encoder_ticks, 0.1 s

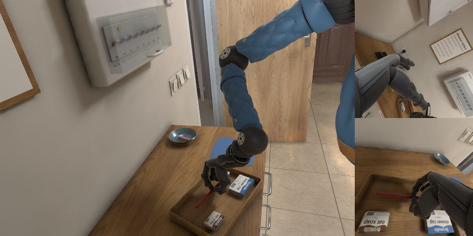R joints 46 53 -92 111 22 -91 164, 383 -340 910, 28 10 -96, 7 -99 -8, 0, tips 17 35 107, 24 53 109, 6 46 63, -14 43 57. L joints 2 26 -24 113 89 -24 38, 425 48 1152, 1 -99 11, -99 1 13, 96, tips 17 13 122, 29 -106 124, 6 -107 125, -18 -107 121. Torso joints 545. Camera 642 152 1436, -31 -84 -44, -90 41 -15
2574,2652,1001,3308,2303,1011,3919,0,17,35,107,24,53,109,6,46,63,-14,43,57,2065,2349,1775,3339,3062,1775,2481,96,17,13,122,29,-106,124,6,-107,125,-18,-107,121,545

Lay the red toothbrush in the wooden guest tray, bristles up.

2537,2639,1027,3278,2280,1024,3910,0,18,40,105,23,48,106,6,46,63,-13,43,57,2066,2350,1775,3342,3055,1776,2490,96,17,13,122,29,-106,124,6,-107,125,-18,-107,121,543
